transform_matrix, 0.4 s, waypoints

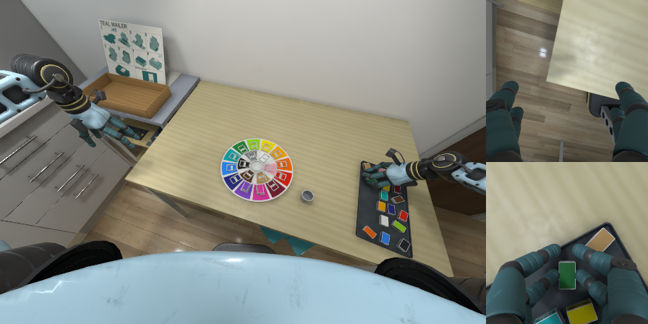R 440 -492 28, 32 28 -91, 66 -75 0, 13, tips 19 -15 130, 19 14 130, -19 17 131, -19 -17 131. L 439 443 195, 0 0 -100, 0 -100 0, 112, tips 19 66 131, 19 -66 131, -19 -66 131, -19 66 131. Base. Camera 121 3 611, 52 3 -85, 5 -100 0
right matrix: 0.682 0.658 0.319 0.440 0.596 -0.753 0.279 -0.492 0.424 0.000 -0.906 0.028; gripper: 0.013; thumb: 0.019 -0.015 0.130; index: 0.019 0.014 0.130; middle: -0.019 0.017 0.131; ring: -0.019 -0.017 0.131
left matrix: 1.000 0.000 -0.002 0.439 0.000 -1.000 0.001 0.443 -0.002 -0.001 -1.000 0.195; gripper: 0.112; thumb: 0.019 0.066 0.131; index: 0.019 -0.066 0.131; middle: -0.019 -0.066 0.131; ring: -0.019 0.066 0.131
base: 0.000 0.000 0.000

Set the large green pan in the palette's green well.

right matrix: 0.682 0.658 0.319 0.440 0.596 -0.753 0.279 -0.492 0.424 0.000 -0.906 0.030; gripper: 0.018; thumb: 0.019 -0.017 0.131; index: 0.019 0.017 0.131
left matrix: 1.000 0.000 -0.002 0.439 0.000 -1.000 0.000 0.443 -0.002 0.000 -1.000 0.195
